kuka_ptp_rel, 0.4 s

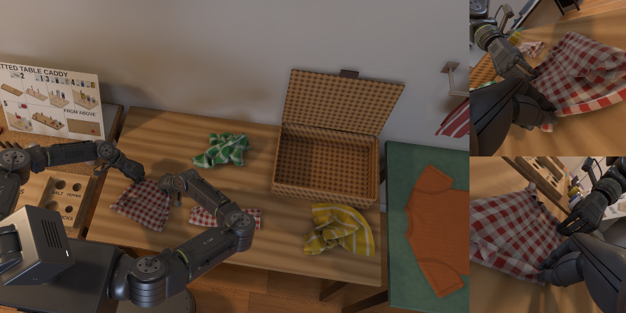R joints 54 44 -86 93 84 -37 -38, 463 -103 17, 2 0 -100, 22 98 1, 0, tips 11 34 105, 19 42 105, 2 39 106, -10 38 102, -23 40 92. L joints 71 23 -109 71 126 -42 -80, 490 26 17, 1 -3 -100, 22 97 -3, 0, tips 12 -34 106, 19 -42 105, 5 -41 107, -11 -38 102, -23 -40 92. Torso joints 764. Base. Camera -51 -435 1420, 45 6 -89, 15 -99 1

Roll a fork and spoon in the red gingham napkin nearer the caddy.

R: PTP_REL {A1 1.23, A2 2.23, A3 -1.37, A4 5.33, A5 -6.30, A6 1.48, A7 5.99}
L: PTP_REL {A1 2.39, A2 2.65, A3 -1.68, A4 6.57, A5 -3.17, A6 4.19, A7 3.36}
SET_torso({t1 1.1})
